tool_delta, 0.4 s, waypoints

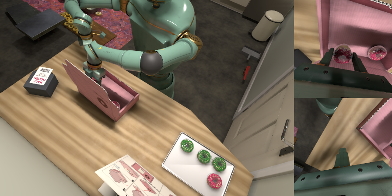R -260 764 753, 1 100 0, 27 0 -96, 0. L -218 792 559, -15 97 -18, 78 0 -63, 56. Base. Camera 873, 7 85 52, 100 -8 0

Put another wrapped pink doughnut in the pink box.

R501498500 L507493552501499500497 B500500500
